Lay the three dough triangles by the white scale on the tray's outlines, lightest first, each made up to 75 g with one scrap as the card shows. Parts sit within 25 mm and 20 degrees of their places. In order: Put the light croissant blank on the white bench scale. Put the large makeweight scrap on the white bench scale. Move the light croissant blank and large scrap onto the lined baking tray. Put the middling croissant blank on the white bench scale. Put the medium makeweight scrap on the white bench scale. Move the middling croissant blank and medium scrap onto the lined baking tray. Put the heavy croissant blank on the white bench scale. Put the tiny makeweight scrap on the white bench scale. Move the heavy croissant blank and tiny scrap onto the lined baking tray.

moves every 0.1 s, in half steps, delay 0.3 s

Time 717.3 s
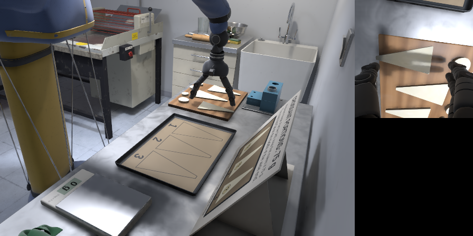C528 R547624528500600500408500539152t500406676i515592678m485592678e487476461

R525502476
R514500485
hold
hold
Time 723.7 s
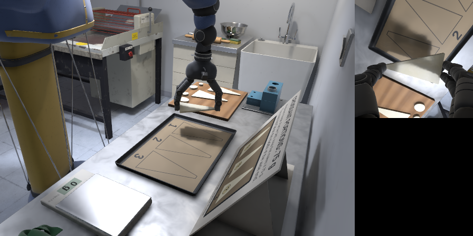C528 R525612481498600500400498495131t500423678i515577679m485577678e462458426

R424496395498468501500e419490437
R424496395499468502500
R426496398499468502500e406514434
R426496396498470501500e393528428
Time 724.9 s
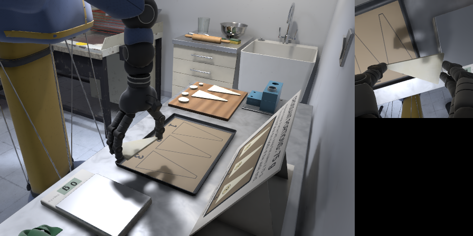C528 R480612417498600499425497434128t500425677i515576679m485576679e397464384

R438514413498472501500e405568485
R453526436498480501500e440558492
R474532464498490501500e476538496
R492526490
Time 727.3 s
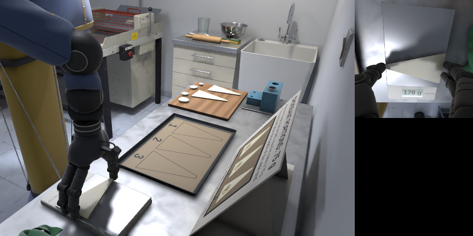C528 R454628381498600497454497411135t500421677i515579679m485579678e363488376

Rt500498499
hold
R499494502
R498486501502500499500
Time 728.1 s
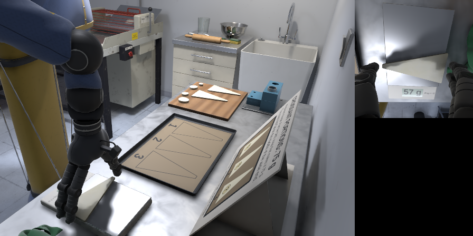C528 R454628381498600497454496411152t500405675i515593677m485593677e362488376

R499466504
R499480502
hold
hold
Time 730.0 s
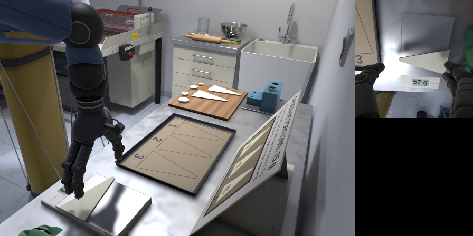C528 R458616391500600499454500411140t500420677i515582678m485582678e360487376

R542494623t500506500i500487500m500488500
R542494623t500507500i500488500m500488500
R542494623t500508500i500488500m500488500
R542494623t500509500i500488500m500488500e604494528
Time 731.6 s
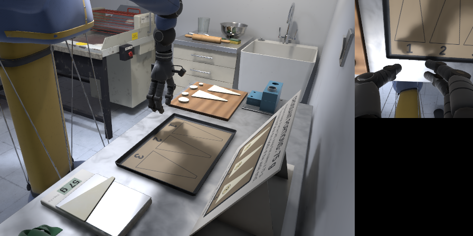C528 R495614490500600500454499411053t500459677i515535678m485536678e446484407

R541494620t500501500i500501500m500501500
R542494623
R542496621i500501500
R542494621
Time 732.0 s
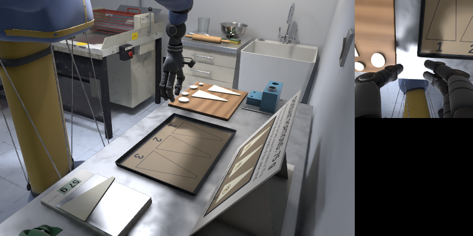C528 R504614515500600500454499411047t500464676i515533678m485534678e466485426

R540494622e559498607
R541494620e554494609
R542494621
R542496621
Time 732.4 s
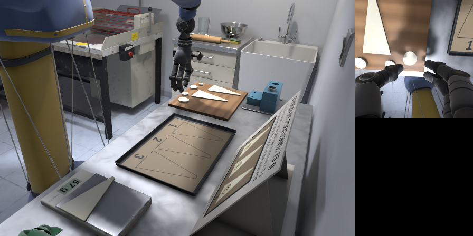C528 R513613537499600500454499411049t500463676i515535678m485535678e481488448

R539502618
R533522602
R525544577
R513550543
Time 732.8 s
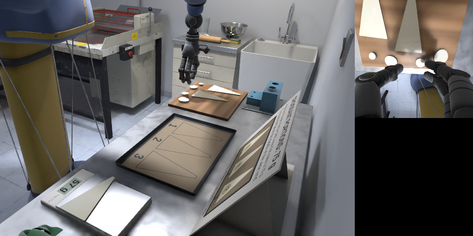C528 R524613565499600500454499411049t500463676i515535678m485535678e492488472

R504540518
R499522502
hold
hold
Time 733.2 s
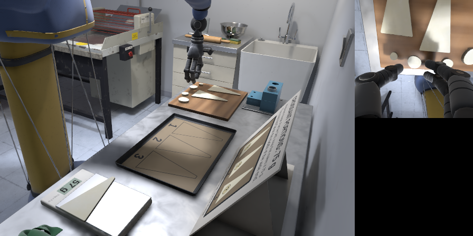C528 R530620581499600499454499411049t500463676i515535678m485535678e496494489

hold
hold
hold
hold
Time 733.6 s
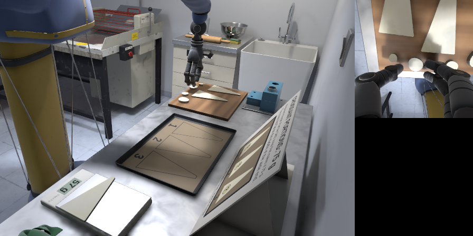C528 R530623582500600500454500411049t500463676i515535678m485535678e496496489

R499500502
hold
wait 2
R498510499
R499522498
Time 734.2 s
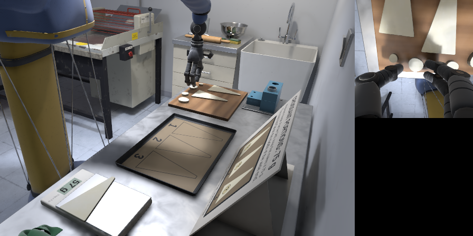C528 R530624582500600500454500411049t500463676i515535678m485535678e496497489

R499528498
R498524499t500504500i500496500m500496500
R498516501i500495500
Rt500505500i500495500m500496500
Rt500504500i500495500m500496500
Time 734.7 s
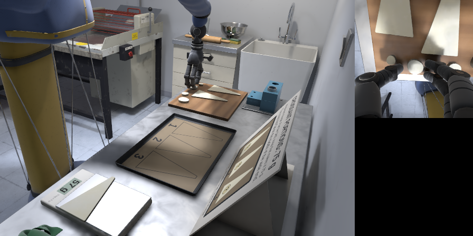C528 R530628581500600500454500411049t500463676i515535678m485535678e496499489

Rt500504500m500496500
Rt500504500i500495500m500496500
Rt500504500i500495500m500496500
Rt500499500i500495500m500501500
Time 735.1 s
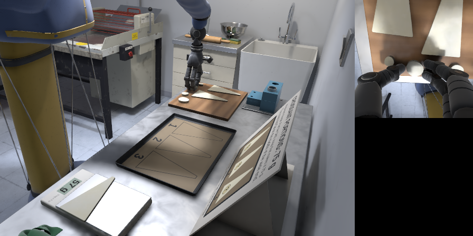C528 R530629581500600500454500411040t500468676i515531678m485531678e496500489

Rt500499500i500495500m500501500
Rt500503500i500499500m500498500
Rt500507498i500498499m500496499
hold
R498500501i500497499
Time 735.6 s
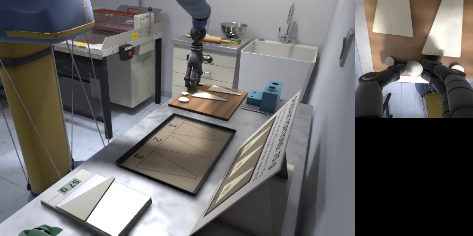C528 R530629581500600500454500411036t500469677i515526678m485529678e496500489

R498486501t500504499
R496466499
R493436488
R487420472e495446464
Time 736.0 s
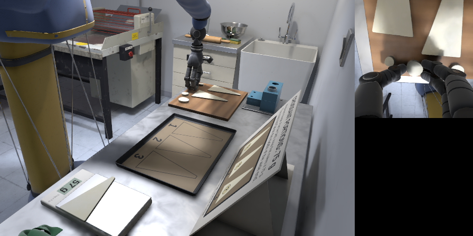C528 R530629581500600500454500411033t500471676i515526678m485528678e496500489

R476428436
R462454401
R454478378
R451492371
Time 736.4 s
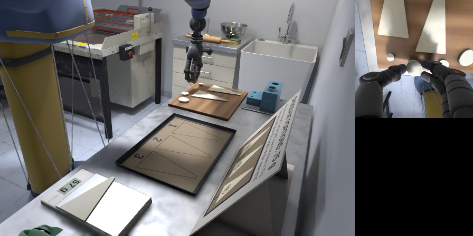C528 R528616577501600500454500411032t500472676i515526678m485527678e496493484

R451498371
R450498375e441488385
R452498378e438484390
R450498375m500496500
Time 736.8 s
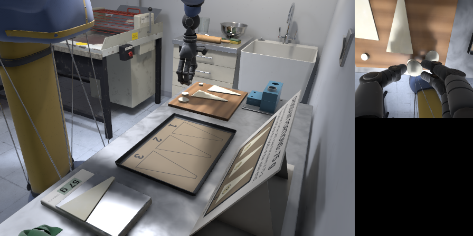C528 R519613551501600500454501411032t500472676i515526678m485527678e488487460

R452496376
R451498373
R451498373i500497500m500497499
R452498376e404494402
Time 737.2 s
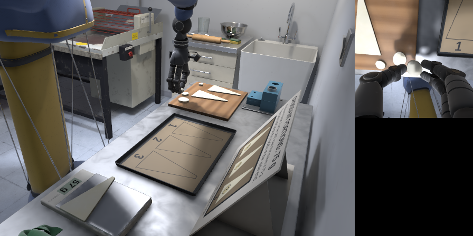C528 R508612525501600500454501411032t500472676i515526678m485527678e474485436

R452496376t500504500m500497499e398490407
R450496377e393492412
R452496376e388498416
R450500375t500505499i500497499m500496499e382500421
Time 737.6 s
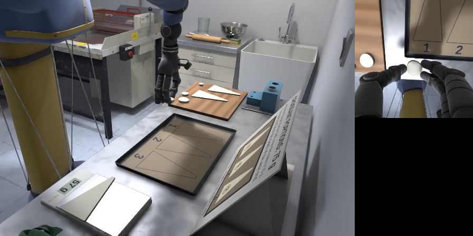C528 R498613498501600501454501411031t500472676i515525678m485526678e454484414

R453498374e380496429
R453496374
R452496376
R452496376
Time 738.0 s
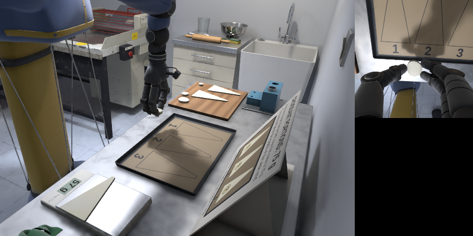C528 R489612474500600501454501411030t500473677i515525678m485526678e431482396

R452498376
R450496375e383506467
R452496376e387502472
R452496376
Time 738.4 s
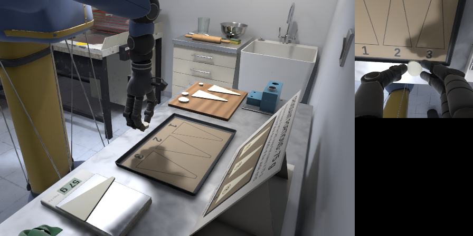C528 R478612444500600501454501411030t500473677i515525678m485526678e404483384

R452496376
R450498375
R450496375
R452498376
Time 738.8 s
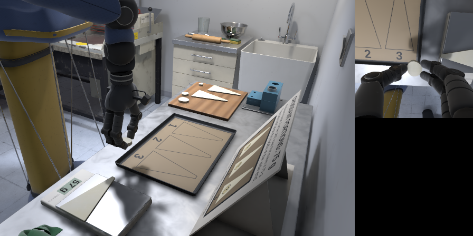C528 R467612417500600501454501411030t500473677i515525678m485526678e380484378

R453500374
R455510381
R464534408
R477556440
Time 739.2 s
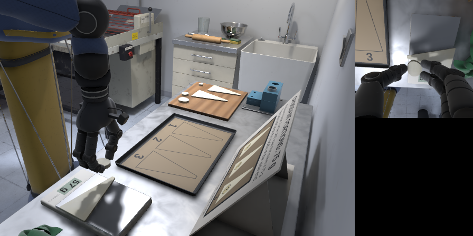C528 R457613390500600501454501411030t500473677i515525678m485526678e360487376

R489556472
R496540493t500503499
R497518503t500501500i500499500m500499500
Rt500499500i500501500m500501500
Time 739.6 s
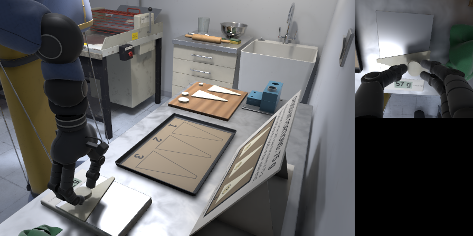C528 R450621373500600501454501411030t500473677i515525678m485526678e353489376

Rt500498500i500502500m500502500
Rt500497500i500504500m500504500
Rt500496500i500505500m500505500
Rt500490500i500509500m500508500
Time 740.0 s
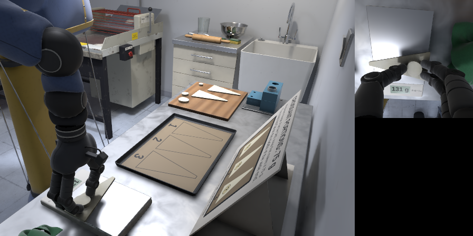C528 R450625372500600500454500411032t500472677i515525678m485527678e354490376

Rt500490500i500508500
Rt500491500
Rt500497500m500502500
Rt500501500m500502500
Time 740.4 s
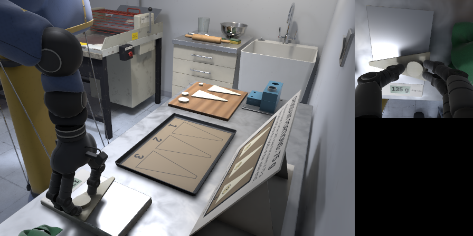C528 R450625372500600500454500411046t500465677i515533678m485534678e354490376

Rm500501500
R499496502t500498500i500504500m500505500
R499490502m500505500
R499482502t500497500i500504500
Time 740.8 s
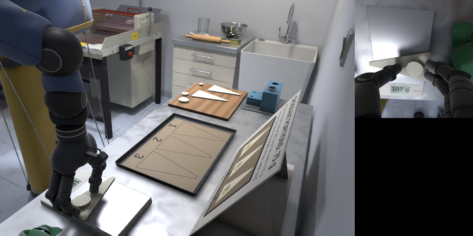C528 R450625372500600500454500411053t500460677i515536678m485537678e354490376

R499476504t500490500i500511500m500510500
R500476506t500482500i500518500m500517500
R503478511t500476500i500524500m500524500
R506482518t500478500i500526500m500526500
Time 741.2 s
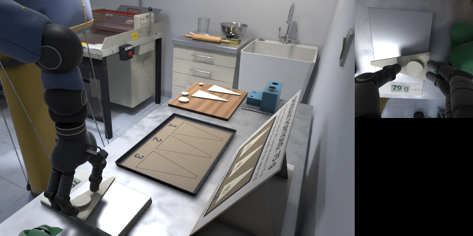C528 R450623372500600500454500411061t500458677i515541678m485541678e353490376

R508488523t500477500i500522500m500522500
R508494523t500473499i500522500m500522500
R508498523t500479498i500516499m500516499
R510498525t500490499i500513498m500513498
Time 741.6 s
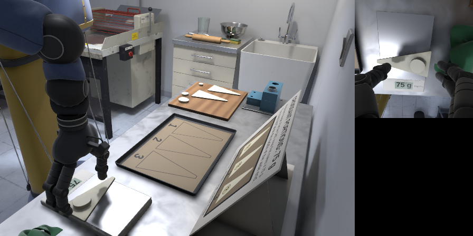C528 R451620374500600500454500411116t500431677i515570679m485570679e353489376

R510498525t500495498
R508496523t500497499
R505496514t500499500
hold
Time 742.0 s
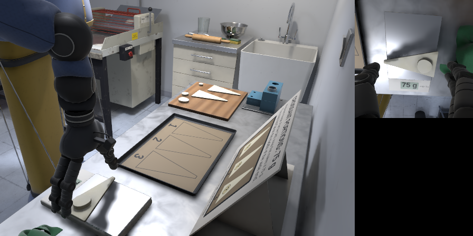C528 R453620379500600500454500411152t500407676i515591677m485591677e355489376

Rt500501500
hold
hold
hold
R499496504
